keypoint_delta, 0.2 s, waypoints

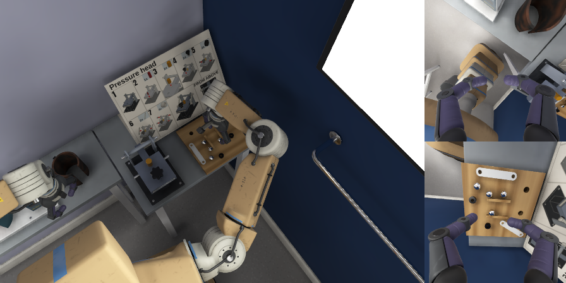R 8 1157 553, -8 100 1, -62 -5 78, 52, tips 0 -40 142, 0 28 131. L -438 1055 276, 0 100 0, 35 0 94, 27, tips 0 22 130, 0 -21 131. Base. Camera 2080, 0 91 41, 100 0 0

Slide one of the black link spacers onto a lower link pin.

R534525528490497503532503496t500511489i500495500 L500500500501500504498500496t500500500i500500500 B500500500
